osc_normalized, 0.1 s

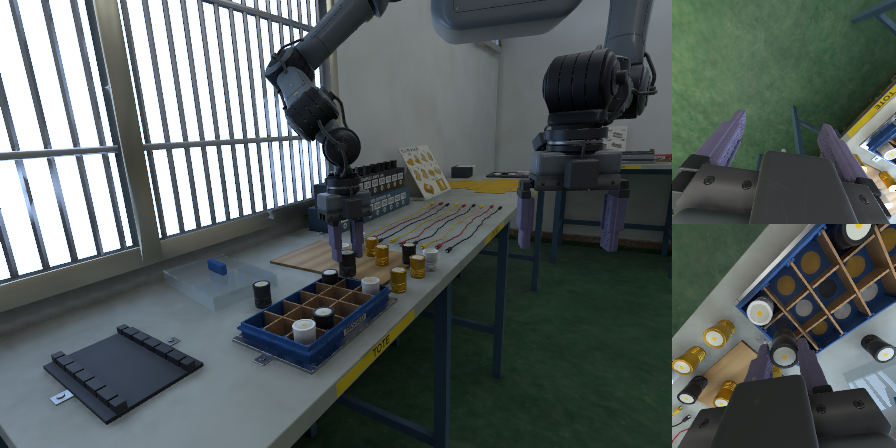R 346 -315 102, 0 1 -100, 64 -77 0, 34. L 463 33 170, 0 0 -100, 0 -100 0, 94. Base. Camera 1025 -135 332, -93 -27 -24, -27 96 -6

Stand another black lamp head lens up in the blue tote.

[0.004, -0.002, -0.084, 0.000, 0.000, 0.000, 0.48, 0.000, 0.000, 0.000, 0.000, 0.000, 0.000, -1.00, 0.000, 0.000, 0.000]
